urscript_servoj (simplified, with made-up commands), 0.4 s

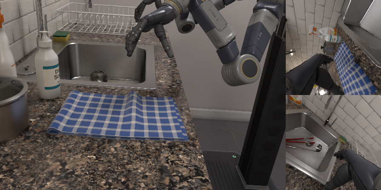R joints 10 55 -40 106 18 -116 40, 498 -75 1049, 0 0 -100, 100 0 0, 96, tips 15 -12 123, 21 106 124, 4 106 125, -13 107 122, -28 104 102. L joints 50 49 -41 105 0 -100 -12, 503 448 1052, -6 61 -79, -99 -14 -3, 96, tips 15 12 123, 21 -105 124, 4 -106 125, -12 -107 122, -28 -104 102. Torso joints 584. Camera 528 1230 1284, -1 -91 -42, -100 -1 7
right: servoj([0.1707, 0.9666, -0.6963, 1.8503, 0.3194, -2.0189, 0.6906])
right: rq_move(0)
right: set_thumb([0.015, -0.012, 0.123])
right: set_index([0.021, 0.106, 0.124])
right: set_middle([0.004, 0.106, 0.125])
right: set_ring([-0.013, 0.107, 0.122])
right: set_little([-0.028, 0.104, 0.102])
left: servoj([0.8671, 0.8600, -0.7146, 1.8247, -0.0018, -1.7512, -0.2106])
left: rq_move(0)
left: set_thumb([0.015, 0.012, 0.123])
left: set_index([0.021, -0.105, 0.124])
left: set_middle([0.004, -0.106, 0.125])
left: set_ring([-0.012, -0.107, 0.122])
left: set_little([-0.028, -0.104, 0.102])
set_torso([0.584])

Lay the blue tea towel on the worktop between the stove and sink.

halt
